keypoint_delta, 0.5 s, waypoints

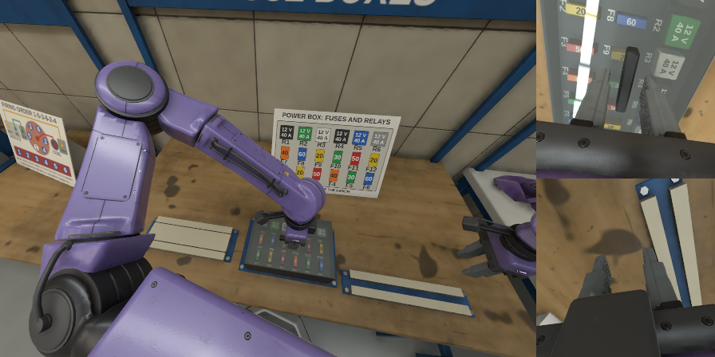R 508 509 139, 0 100 0, -34 0 -94, 38. L 72 535 214, 1 100 0, 16 0 99, 34. Base. Head 22 51. Camera 625, 0 78 63, 100 0 0

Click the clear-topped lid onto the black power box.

R500501500500499501500499501 L491474509498501500498500500 B500500500
